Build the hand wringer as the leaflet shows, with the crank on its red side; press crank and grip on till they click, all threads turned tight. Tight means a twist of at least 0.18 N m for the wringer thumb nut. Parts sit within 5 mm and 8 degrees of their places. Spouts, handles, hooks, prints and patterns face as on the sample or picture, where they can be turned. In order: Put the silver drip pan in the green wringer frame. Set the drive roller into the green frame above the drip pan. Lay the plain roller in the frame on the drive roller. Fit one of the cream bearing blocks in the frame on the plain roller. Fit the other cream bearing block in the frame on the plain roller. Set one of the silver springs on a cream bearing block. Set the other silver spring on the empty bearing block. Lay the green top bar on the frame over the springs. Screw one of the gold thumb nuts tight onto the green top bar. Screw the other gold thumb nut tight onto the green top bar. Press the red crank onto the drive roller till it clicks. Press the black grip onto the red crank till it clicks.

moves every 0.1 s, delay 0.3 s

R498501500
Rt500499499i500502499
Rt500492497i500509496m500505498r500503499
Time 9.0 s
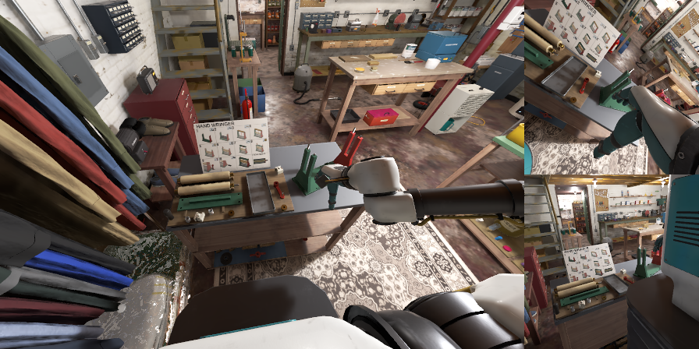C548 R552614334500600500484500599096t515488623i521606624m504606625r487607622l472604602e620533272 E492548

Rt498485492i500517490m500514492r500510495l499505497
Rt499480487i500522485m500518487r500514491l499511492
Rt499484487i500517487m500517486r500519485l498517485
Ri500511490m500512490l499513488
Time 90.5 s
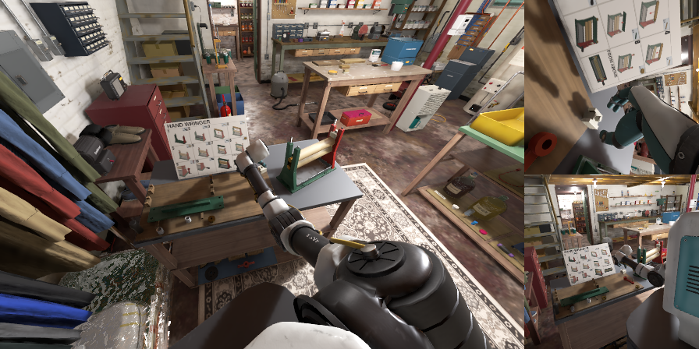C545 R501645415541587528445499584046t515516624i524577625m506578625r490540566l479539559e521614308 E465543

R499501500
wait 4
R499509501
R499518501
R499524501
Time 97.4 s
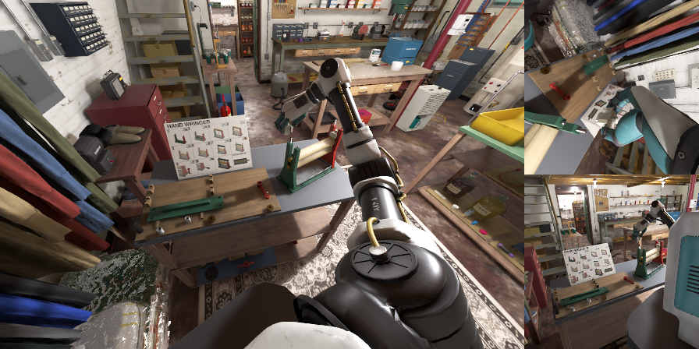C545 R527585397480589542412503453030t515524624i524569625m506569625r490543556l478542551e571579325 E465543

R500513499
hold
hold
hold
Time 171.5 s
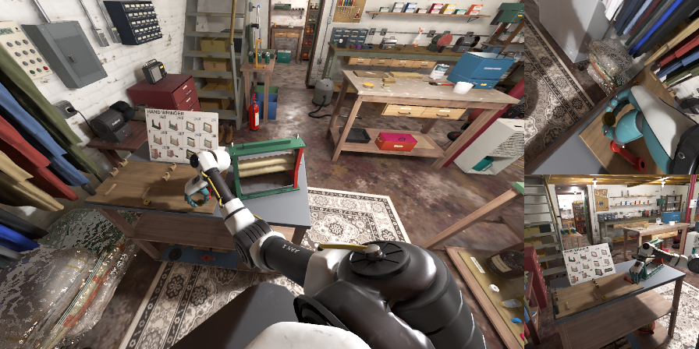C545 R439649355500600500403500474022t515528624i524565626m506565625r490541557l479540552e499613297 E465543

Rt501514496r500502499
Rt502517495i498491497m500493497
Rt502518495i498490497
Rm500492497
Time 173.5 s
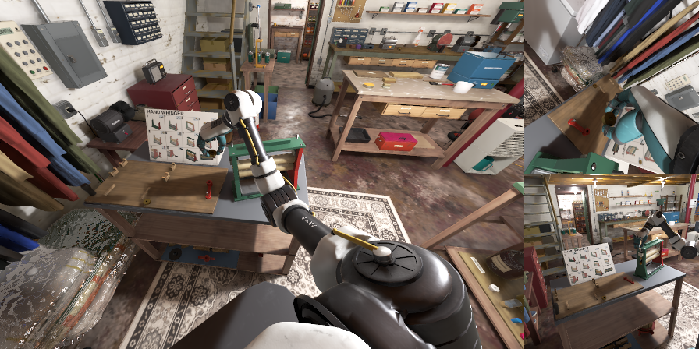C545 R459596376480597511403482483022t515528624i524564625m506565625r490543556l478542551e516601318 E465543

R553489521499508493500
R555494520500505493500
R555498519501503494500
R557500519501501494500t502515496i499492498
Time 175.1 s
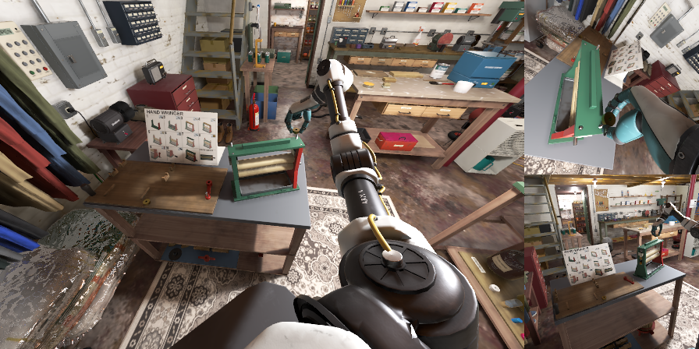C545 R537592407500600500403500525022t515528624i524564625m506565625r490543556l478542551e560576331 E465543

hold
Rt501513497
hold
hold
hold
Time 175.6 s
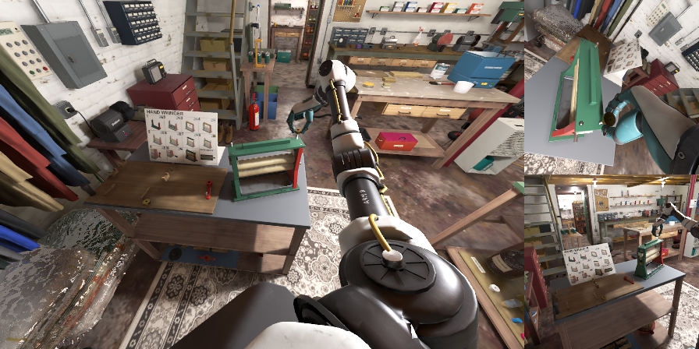C545 R539593408500600500404500527022t515527625i524564625m506564625r490543556l478542551e561576331 E465543

hold
R499499497
hold
hold
R500500497
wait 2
R500504498t500513497i499493498m500496499
R500508498
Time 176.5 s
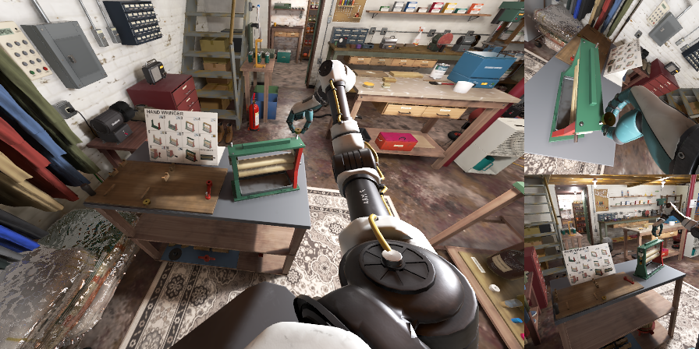C545 R539592407500600500404500527022t515527625i524564625m506564625r490543556l478542551e562576330 E465543

R500510498
R500510498t501512497
R500510498t501511497i499494498
R500508498500503499500t501510497
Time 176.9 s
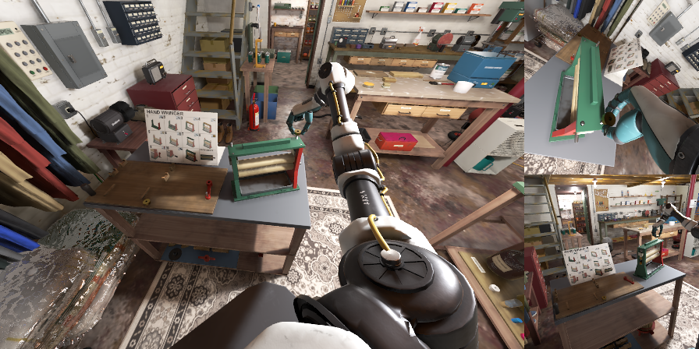C545 R539594407500600500404500527022t514528625i524565625m506565625r490543556l478542551e562577330 E465543

R500506497500519499500m500496499
R500503497500536499500t502512497i499493498m500495498
R500502497500546500500t502518495i499491498m499493498
R500502497500549501500t504523493i498488497m499490496
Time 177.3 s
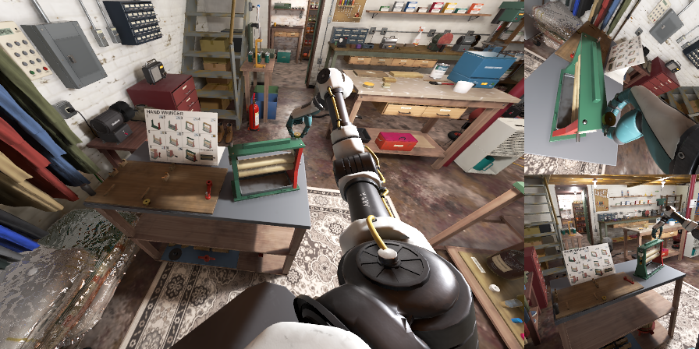C545 R539598407500600500404500528022t514528624i524565625m506565625r490543556l478542551e563578329 E465543

R499502497500549501500t504522493i498488496m499489496
R498503497500550500500t504519494m500490496
R498503498500551500500t503517495i498489497
R499502498500552500500t503516495m500491497
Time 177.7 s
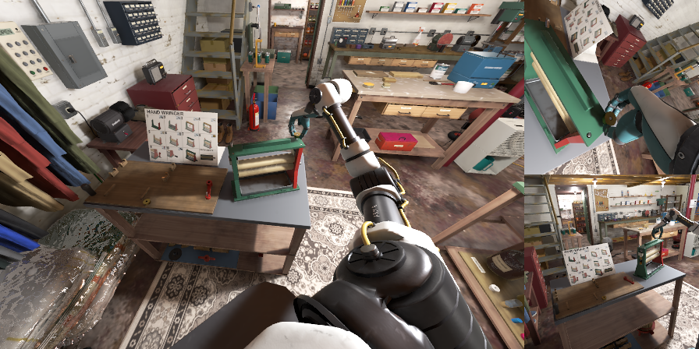C545 R539598407500600500440500580021t514529624i524565626m506565625r490543556l478542551e575584321 E465543

R499502498500552500500i498490497m500492497
R499502498499551500500t503515496
R498502497499536499500t502515496m500493498
R498502497499517499500i498491497
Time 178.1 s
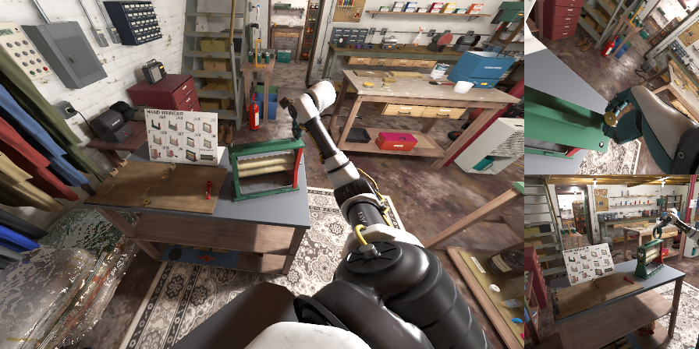C545 R539598407499600500504500600021t515529624i524565626m506565625r490543556l478542551e567594320 E465543

Rt503515496
Rm500492497
hold
Rt502516495i498489497m500491497
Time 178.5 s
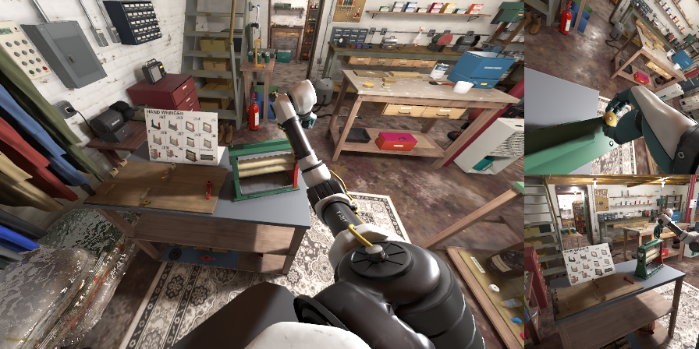C545 R539598407500600500543500590021t514529624i524565625m506565625r490543556l478542551e549598323 E465543

Ri498488497
Rt502517495
hold
Rt501510497i499493498m500494498
Rt500502500i500499500m500499500
Rt500498500i500502500m500502500
Rt500496500i500504500m500504500
Rt500493500i500507500m500507500r500499501l500499501
Rt500493500i499507499m500507500r500499502l501497503
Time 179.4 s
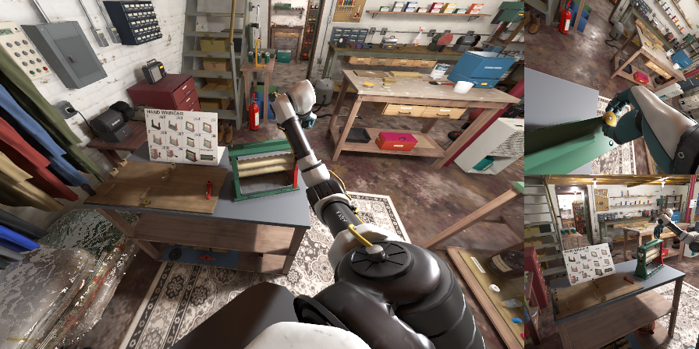C545 R539598407500600500543500590022t515528624i524566626m506566625r490543556l478542551e548598323 E465543

Ri500504500m500504500r500498506l500499504
Rt500498500i500501500m500501500r500499504l500499503
R501500500i500499500m500499500r500497504l501500505
R503499503r500499505l501499504
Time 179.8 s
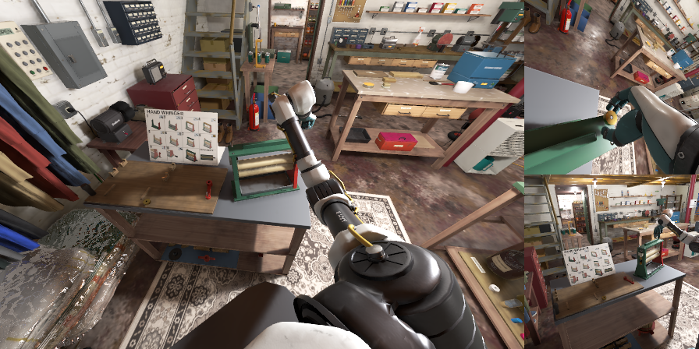C545 R539598407500600500543500590036t515522624i524573626m506573625r490542557l478540552e548598323 E465543

R502499508500498500500l501500504
R494499514501492500500l500500502
R490500518501487500500
R493500520501485500500r500500501
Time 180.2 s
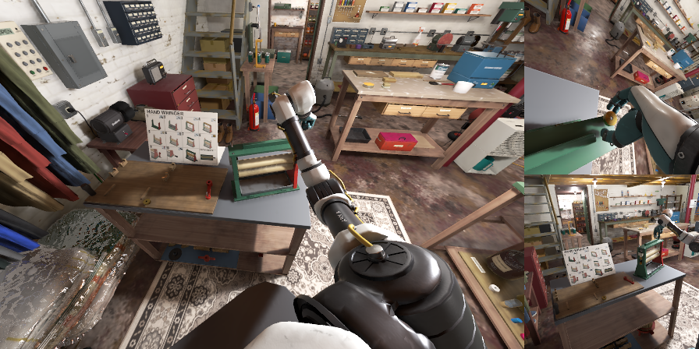C545 R539598408500600499543501590038t515520624i524574625m506573625r490539563l479539557e548598323 E465543

R502501519500484500500t502506500
R511500515500484500500t500507500
R518500507501484500500t498507499
R520500496501484500500t495505499
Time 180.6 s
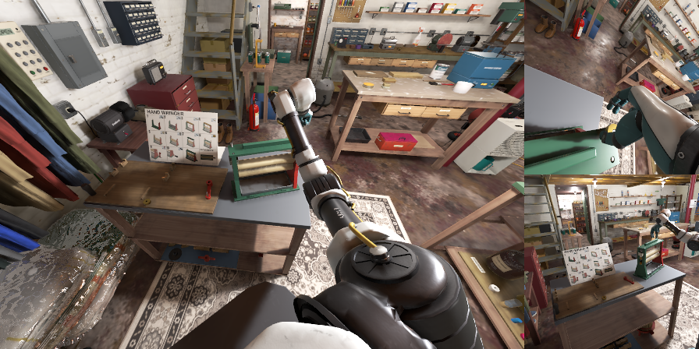C545 R537598414500600500532500595043t515515625i524573625m506573625r490540565l479539559e546595326 E465543

R516501485500484500500t493500500
R507501477500483500500t493495501
R496501475500483500500t496492501
R485500478500484500500t499492501
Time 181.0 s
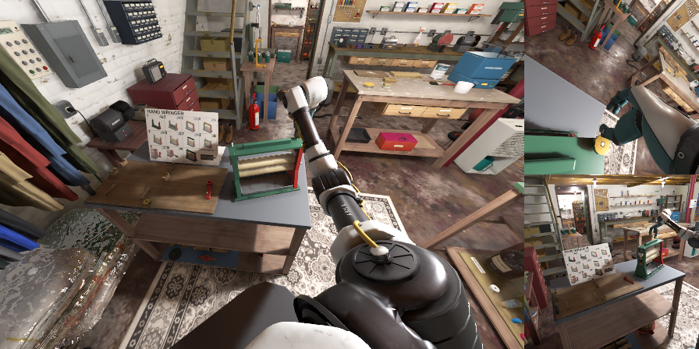C545 R542598418500600500508500600031t519527623i524573625m506573625r490540566l479539559e554591326 E465543

R478500486500484500500t501494500
R474500496500484500500
R476501505500484500500t503499500
R482501513500484500500t504501500
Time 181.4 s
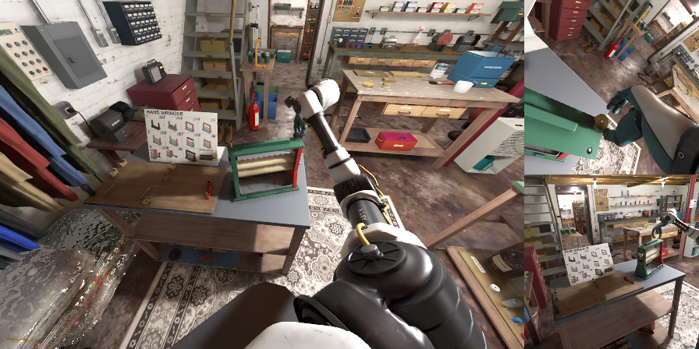C545 R541598411500600500486500599036t511522624i524573625m506573625r490540566l479539559e567592321 E465543

R491500517500484500500t504504500
R500500518501484500500t501507500
R510500514501484500500t498508500
R518501506501484500500t494507500
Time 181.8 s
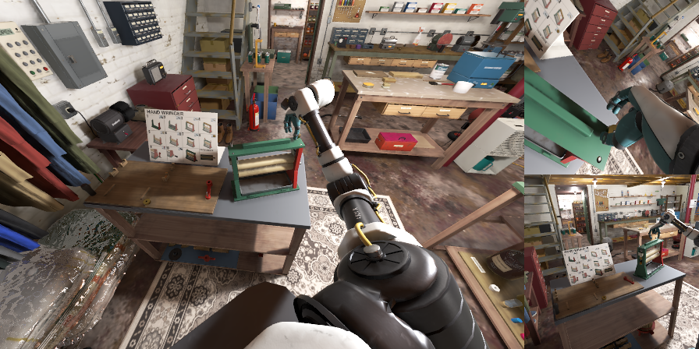C545 R533598412500600500465501594045t515514624i524573625m506573625r490540566l479539559e561592324 E465543

R522501496500484500500t493503500
R519501485500484500500t493497500
R511501477500484500500t495492501
R500501473500484500500t499490501
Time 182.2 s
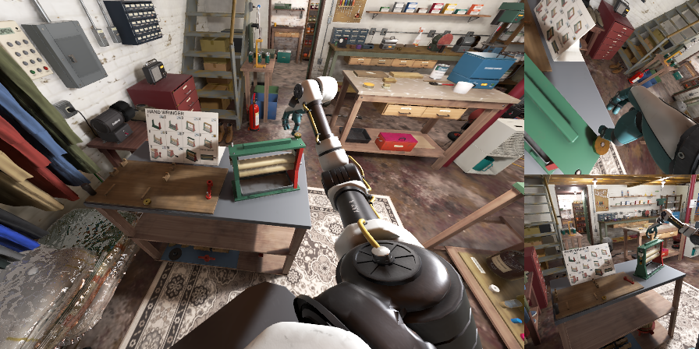C545 R534598418500600500445500583033t520525624i524573625m506573625r490540566l479539559e559586328 E465543

R490501474500484500500t502490501
R481501480500484500500t505494501
R477500490500485500500t506497500
R477500501500485500500t506501500
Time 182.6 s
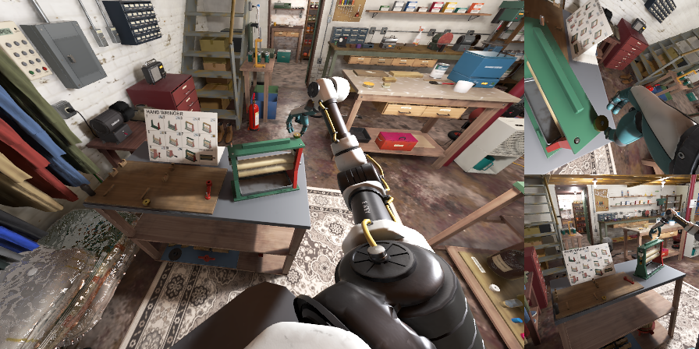C545 R538598411500600500428500569035t509523624i524573625m506573625r490540566l479539559e568584324 E465543

R483500510500484500500t504504500
R491501515500484500500t502506500
R500501516500484500500t498507499
R511501513500485499500t493505499
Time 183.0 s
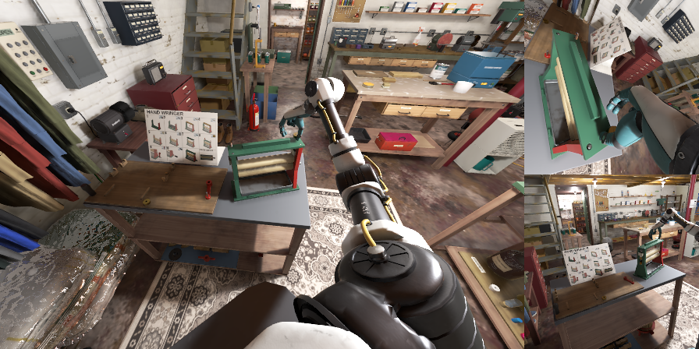C545 R531598407500600500415500552045t515514625i524573625m506573625r490540566l479539559e565585326 E465543

R519501507500488499500t491501500
R524501498500493499500t492496501
R523501488t494493501
R519501480t498492501
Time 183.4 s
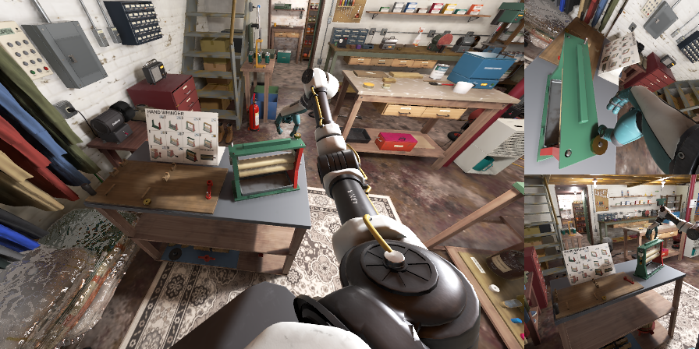C545 R529598413500600500406500533033t521525623i524573625m506573625r490540566l479539559e552577333 E465543

R512501478t501492501
R505500484t504494501
R501500492t505497501
Rt503501500
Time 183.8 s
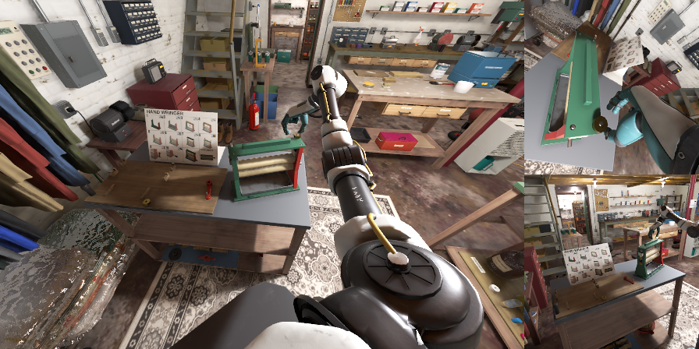C545 R537599411500600500404500527035t509523624i524573625m506573625r490540566l479539559e556576332 E465543

Rt502503500
hold
hold
hold
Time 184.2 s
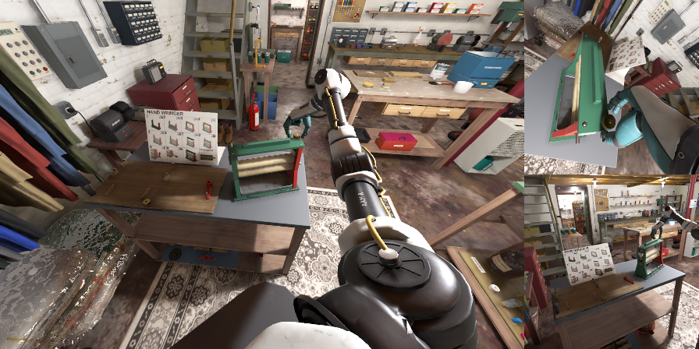C545 R538598408500600500404500527041t514517625i524573625m506573625r490540566l479539559e561579330 E465543

hold
R498500498
R496500498
R491500493
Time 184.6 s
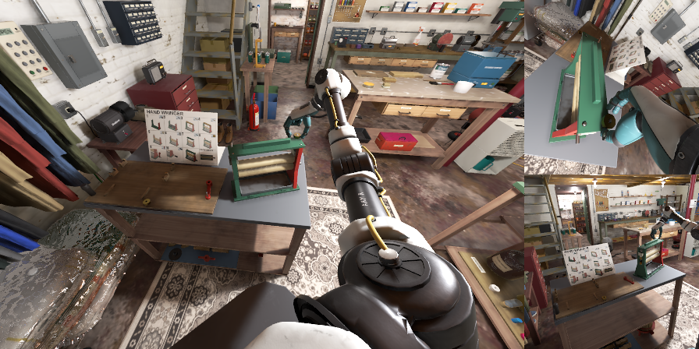C545 R538599408500600500404500527038t515520625i524573625m506573625r490540566l479539559e561579330 E465543

R486500487
R480501489
R478500497501500501500t502505499
R480500508t501506499
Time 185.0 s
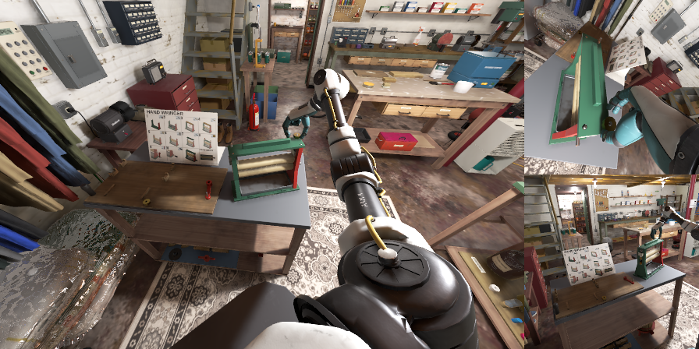C545 R536599406501600500404501527041t514517625i524573625m506573625r490540566l479539559e561579329 E465543

R486500517t499507499
R497501520t497505499
R507501519t494503500
R517501512t494499500
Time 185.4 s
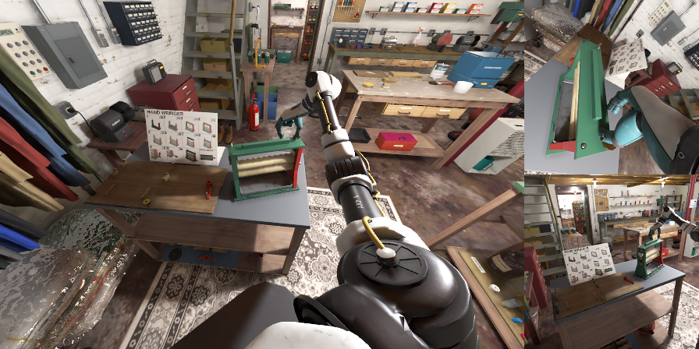C545 R529599407500600500404500527039t520519624i524573625m506573625r490540566l479539559e559582330 E465543

R522501503t495496501
R521500492t497494501
R517500483t500493501
R507500478t501494501
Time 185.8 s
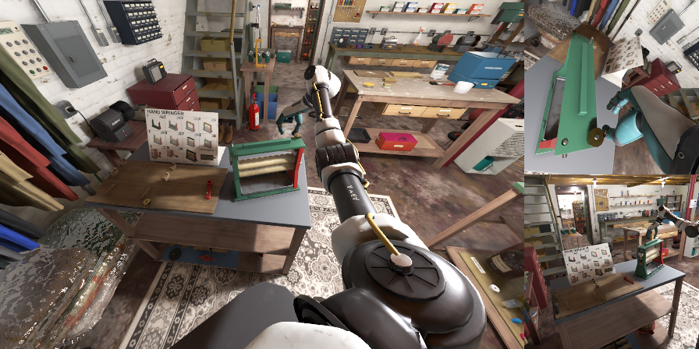C545 R532599414500600500404500527031t514527623i524573625m506573625r490540566l479539559e551574334 E465543

R497500475t504494501
R486500478t505497500
R479500484t506500500
R475501496t504502500
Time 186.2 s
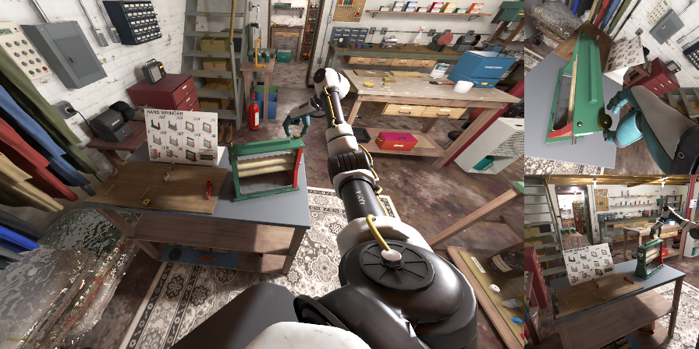C545 R537599408500600501404500527039t510519624i524573625m506573625r490540566l479539559e559578330 E465543

R475501508t502503500
R484500520t500503500
R496500526t499502500
R511500523
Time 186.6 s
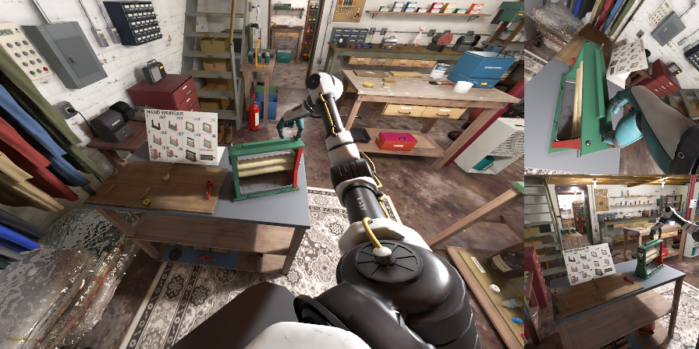C545 R530599404500600501404500527041t516517625i524573625m506573625r490540566l479539559e562583328 E465543

R521500516
R527499503
R527499491
R519500479
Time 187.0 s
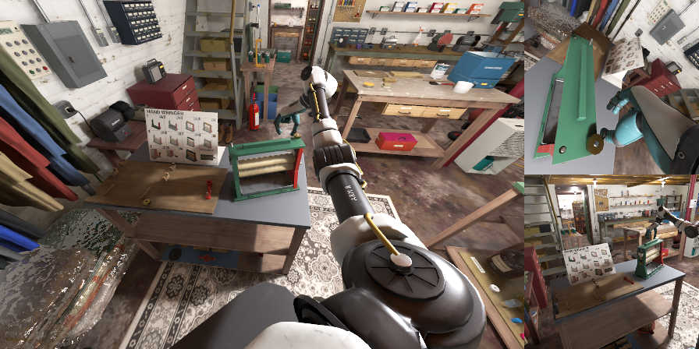C545 R529599414500600500404500527038t515521625i524573625m506573625r490540566l479539559e549575334 E465543

R508501474
R500501479
R498500489
hold
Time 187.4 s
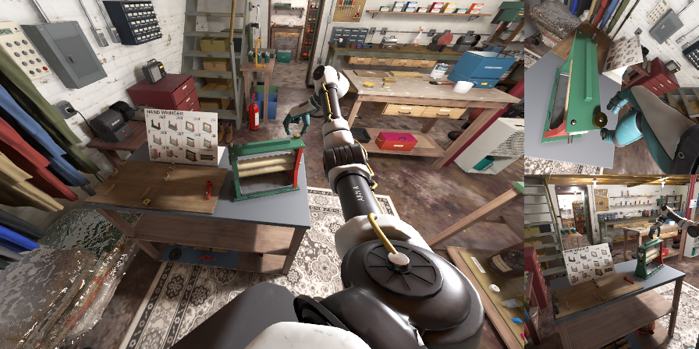C545 R538599411500600501404500527038t515520625i524573625m506573625r490540566l479539559e555574333 E465543

hold
hold
hold
R500500498
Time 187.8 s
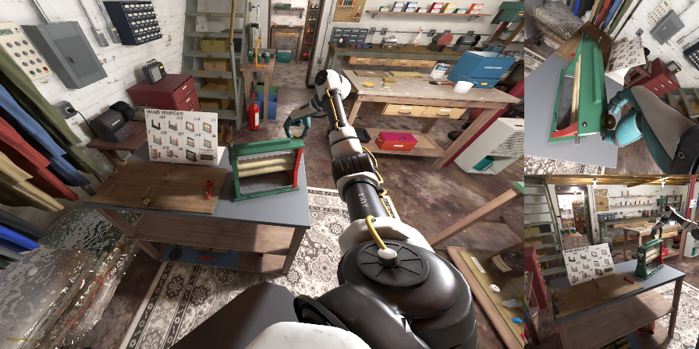C545 R538599408500600501404500527038t515520625i524573625m506573625r490540566l479539559e562579329 E465543

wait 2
R499500498
R497500498
R492500493
R487500487
R482500489
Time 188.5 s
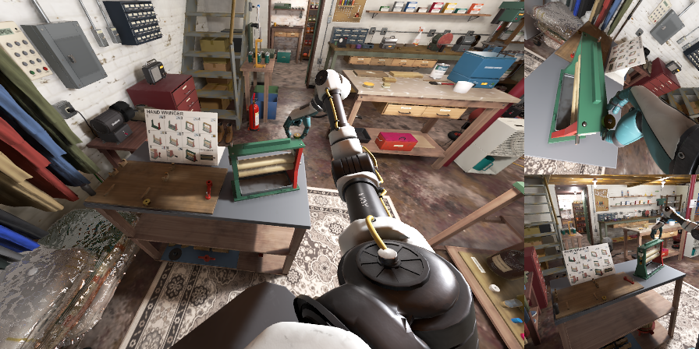C545 R538599408500600500404500527038t515520625i524573625m506573625r490540566l479539559e562579329 E465543

R479500495t501505499
R480500505t501506499
R484500514t499507499
R491501521t497506499
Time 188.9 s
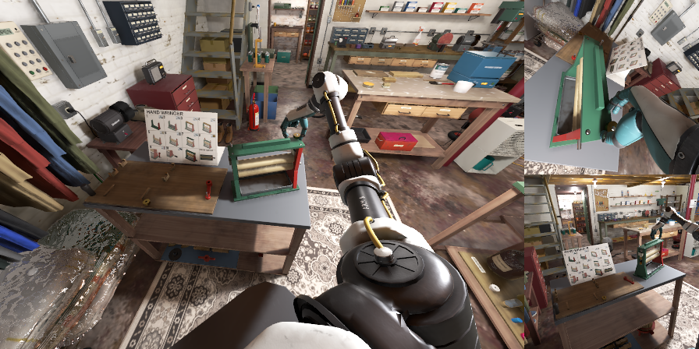C545 R534599405500600500404500527042t515516625i524573625m506573625r490540566l479539559e563582328 E465543

R498501524
R510501519t495500500
R520500511t499498500
R527499499t500497501
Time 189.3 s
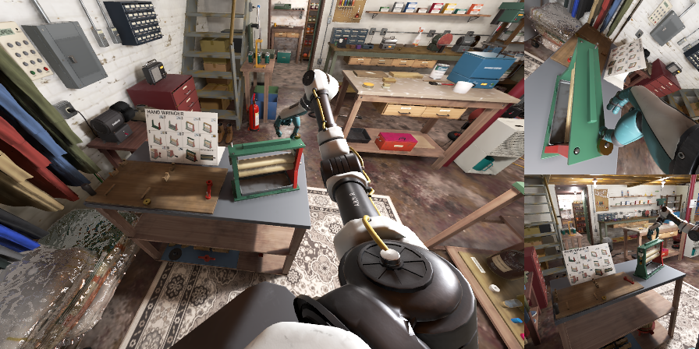C545 R528599409500600500404499527036t519522624i524573625m506573625r490540566l479539559e553579332 E465543

R526499488
R516500479
R506500475
R499501480499500500500
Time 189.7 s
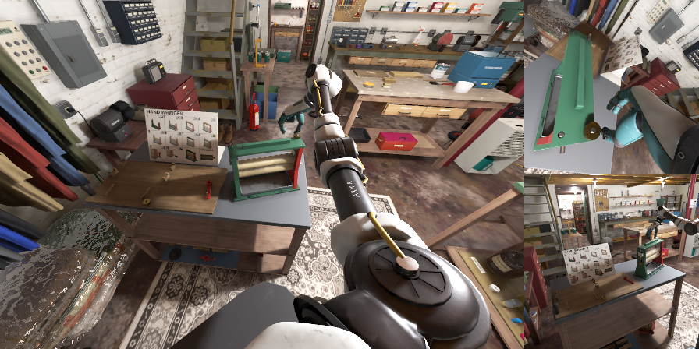C545 R534599415500600500404500527036t515522624i524573625m506573625r490540566l479539559e550570335 E465543

hold
hold
hold
hold
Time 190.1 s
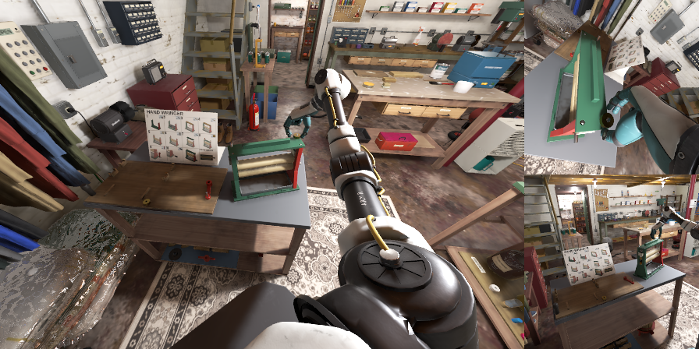C545 R538599409500600501404500527038t515521625i524573625m506573625r490540566l479539559e561579330 E465543

hold
hold
R502499497t500501500i500488500m500488500
R505498496
Ri500488500m500488500
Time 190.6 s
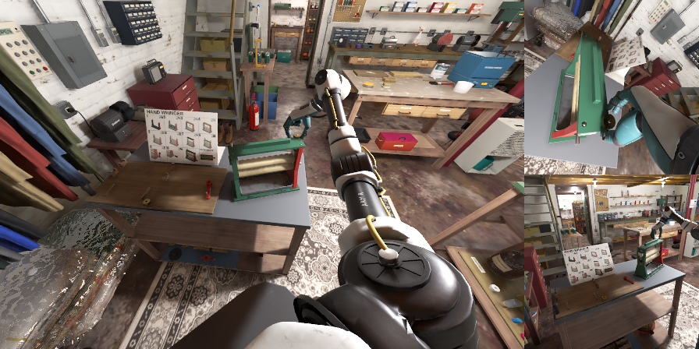C545 R538599408500600500404500527038t515520625i524573625m506573625r490540566l479539559e561579330 E465543

Rt500507499i500500499m500501499r500500499
Rt501512498i499499499m500499498r500500497l500500498
R502500498501502499500t501512498m500499498l501500497
R501500498501515499500i499496498m500496498r500500497
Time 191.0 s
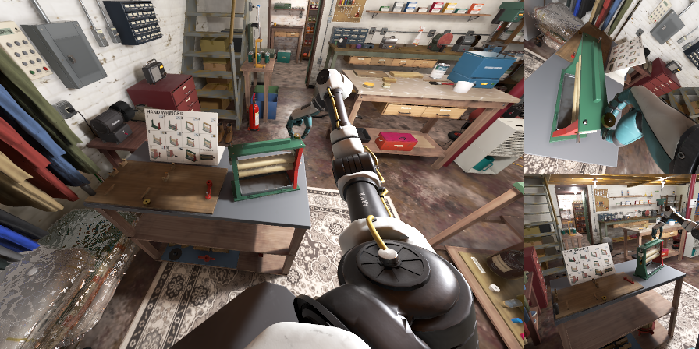C545 R539599407500600500404500527028t515521625i524564626m506564626r490540566l479539559e563578329 E465543

R501500498500529500500i499494498m500494498r500500497l501501497
R500500498500538500500r500500497
R500500498500539500500t500507499r500500497l500500498
R500500498501540500500r500500497l500500498
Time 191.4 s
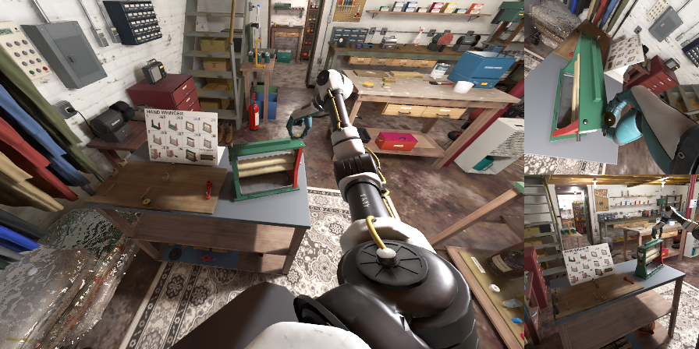C545 R539599407501600500406501534023t515527624i524566625m506565625r490540563l479539557e565580328 E465543

R500500498501540500500
R500500497500540500500r500501498l500501498
R499500498500540500500
R500500498500540500500
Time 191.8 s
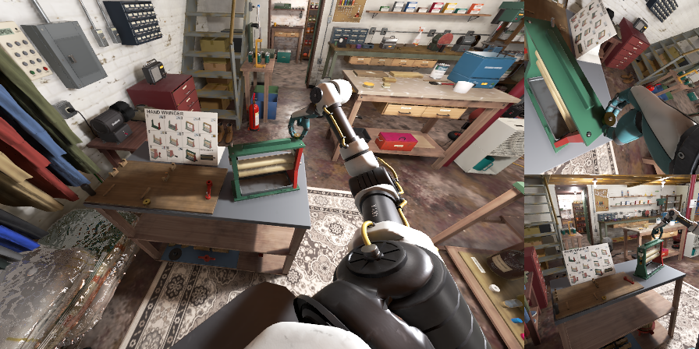C545 R539599407501600500430501571023t515527624i524565625m506565625r490540560l479540554e576585321 E465543

R500500498500540500500r499501499l500501499
R500500498500540500500
R500500498500540499500
R500500497500540499500r500501499
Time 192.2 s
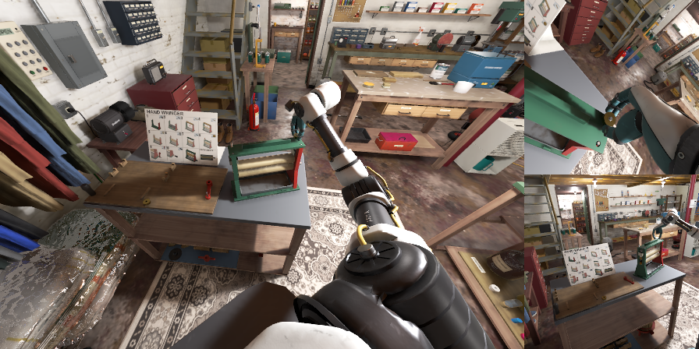C545 R539599407500600500477500597023t514527624i524565625m506565625r490541558l479541552e570592319 E465543

R500500497500538499500
R500500497500525499500t505507498i499495499r500502499
hold
Rt508507498
